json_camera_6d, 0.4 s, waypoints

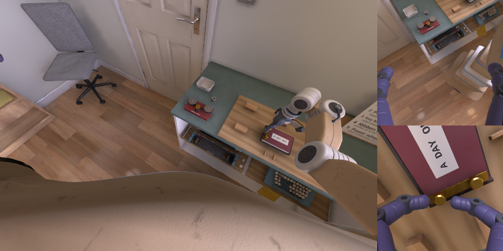R 415 17 679, 0 47 88, -87 43 -23, 25, tips 0 -21 130, 0 20 130. L -300 -59 194, 56 7 83, 48 79 -39, 126, tips 0 75 146, 0 -74 147. Base. Head 8 62. Camera 668, 0 -46 -89
{"right": {"position": [0.415, 0.017, 0.679], "rotation": [0.491, 0.771, -0.406, -0.871, 0.435, -0.228], "gripper": 0.025, "thumb": [0.000, -0.021, 0.130], "index": [0.000, 0.020, 0.130]}, "left": {"position": [-0.300, -0.059, 0.194], "rotation": [0.675, -0.615, -0.407, 0.481, 0.786, -0.389], "gripper": 0.126, "thumb": [0.000, 0.075, 0.146], "index": [0.000, -0.074, 0.147]}, "base": [0.000, 0.000, 0.000], "head": [0.147, 1.085]}

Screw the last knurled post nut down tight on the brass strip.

{"right": {"position": [0.415, 0.018, 0.679], "rotation": [0.992, 0.111, -0.061, -0.126, 0.877, -0.463], "gripper": 0.025, "thumb": [0.000, -0.021, 0.131], "index": [0.000, 0.020, 0.130]}, "left": {"position": [-0.301, -0.059, 0.193], "rotation": [0.675, -0.615, -0.406, 0.481, 0.785, -0.389], "gripper": 0.126, "thumb": [0.000, 0.075, 0.146], "index": [0.000, -0.074, 0.147]}, "base": [0.000, 0.000, 0.001], "head": [0.153, 1.082]}
